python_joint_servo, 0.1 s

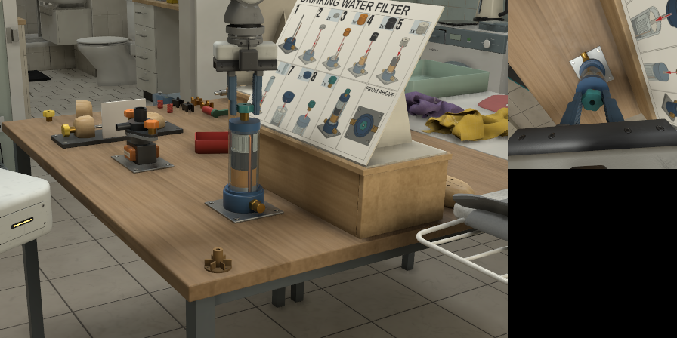R joints -50 28 90 0 62 97, 422 436 200, 0 0 -100, 74 68 0, 32. Torso joints 457. Base. Camera 1132 -684 496, -50 81 -30, 85 53 1
arm.servo_j([-0.877, 0.489, 1.568, 0.005, 1.081, 1.701])
arm.gripper.move(0.032)
torso.move(0.457)
base.move(0.000, 0.000, 0.000)

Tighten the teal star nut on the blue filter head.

arm.servo_j([-0.877, 0.495, 1.557, 0.003, 1.097, 2.226])
arm.gripper.move(0.022)
